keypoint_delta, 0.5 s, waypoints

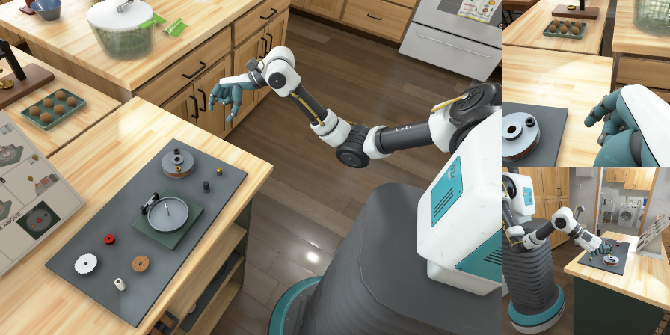R -53 650 736, -35 82 -45, -78 1 63, 36, tips 15 12 124, 15 82 125, 6 44 75, -10 40 67, -22 39 59. Camera 798, 4 77 63, 100 -6 0

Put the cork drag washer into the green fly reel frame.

R374500344540500496532500464t500500500i500500500m500500500r500500499l500500500
